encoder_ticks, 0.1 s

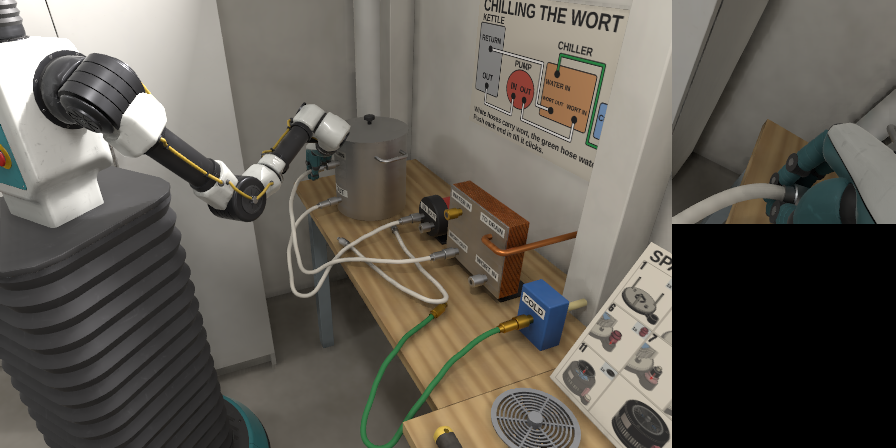R joints 31 10 80 45 -80 -41, 585 -189 150, 6 19 -98, 71 68 17, 0, tips 17 43 123, 24 51 125, 6 47 124, -10 43 56, -22 42 51. Torso joints 405. Base. Camera -461 -884 726, 74 44 -51, 49 -87 -5
2405,2164,2964,2559,1140,1587,0,17,43,123,24,51,125,6,47,124,-10,43,56,-22,42,51,405,0,0,2048

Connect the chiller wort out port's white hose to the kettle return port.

2396,2156,2977,2532,1157,1603,0,16,50,121,23,46,124,6,47,123,-10,43,55,-22,42,51,405,0,0,2048
